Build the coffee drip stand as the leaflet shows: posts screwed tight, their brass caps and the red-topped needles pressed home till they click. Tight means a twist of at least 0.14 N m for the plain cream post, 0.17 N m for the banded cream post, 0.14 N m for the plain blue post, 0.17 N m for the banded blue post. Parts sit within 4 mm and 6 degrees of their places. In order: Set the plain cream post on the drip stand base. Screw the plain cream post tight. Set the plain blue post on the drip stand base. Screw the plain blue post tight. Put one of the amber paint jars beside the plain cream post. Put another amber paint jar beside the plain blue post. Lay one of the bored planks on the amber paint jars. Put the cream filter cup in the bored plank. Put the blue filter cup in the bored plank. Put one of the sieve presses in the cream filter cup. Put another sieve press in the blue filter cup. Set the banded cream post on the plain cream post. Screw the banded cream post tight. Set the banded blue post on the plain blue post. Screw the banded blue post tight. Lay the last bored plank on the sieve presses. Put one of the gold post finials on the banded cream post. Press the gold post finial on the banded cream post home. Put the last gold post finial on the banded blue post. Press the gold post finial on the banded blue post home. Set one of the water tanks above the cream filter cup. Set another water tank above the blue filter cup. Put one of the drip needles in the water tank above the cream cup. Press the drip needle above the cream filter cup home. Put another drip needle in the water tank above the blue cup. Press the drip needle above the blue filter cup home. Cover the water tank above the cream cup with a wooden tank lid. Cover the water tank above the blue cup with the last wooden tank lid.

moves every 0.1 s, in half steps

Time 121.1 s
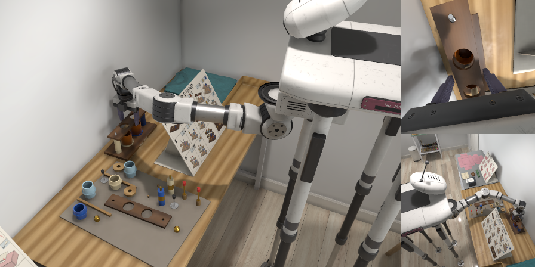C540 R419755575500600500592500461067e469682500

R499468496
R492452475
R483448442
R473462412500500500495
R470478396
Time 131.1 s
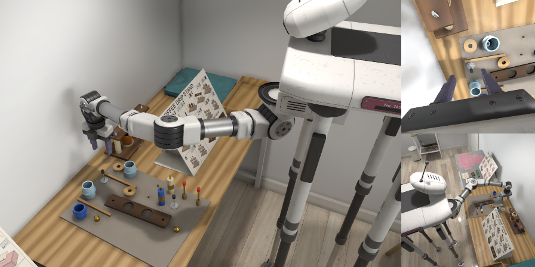C540 R402746516500600500591500458058e474677462

R471518392
R471520392
R471520394500502500500
R471520394
R471522394
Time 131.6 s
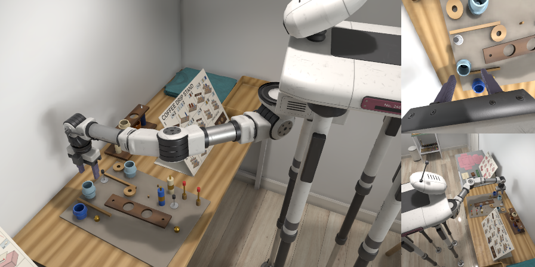C540 R394751486500600501590500457058e477681453

R471528394
R473536400
R478548415
R483552434499502502500
R490546463
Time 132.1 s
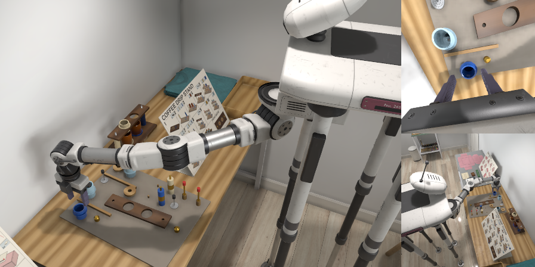C540 R389762465500600500590500457058e478689452

R494532485
R497516497
hold
hold
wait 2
R500516502
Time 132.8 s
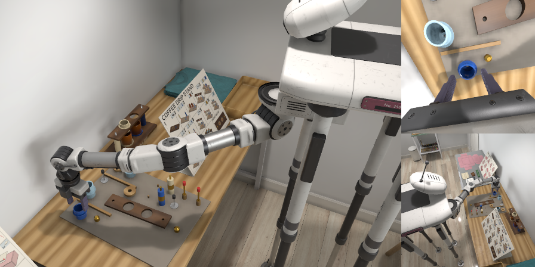C540 R388765464499600500590500457058e477691453

R499532504501498498500
R499538504
R498528500
R500514500
hold
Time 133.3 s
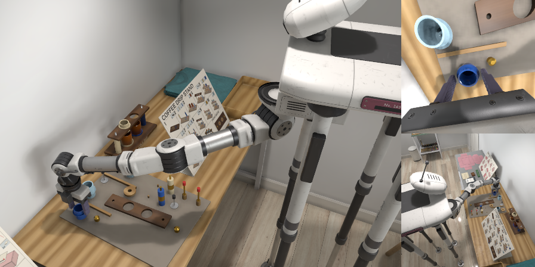C540 R388772464501600501591500457058e476695456

hold
R500500498498500500480
hold
hold
hold
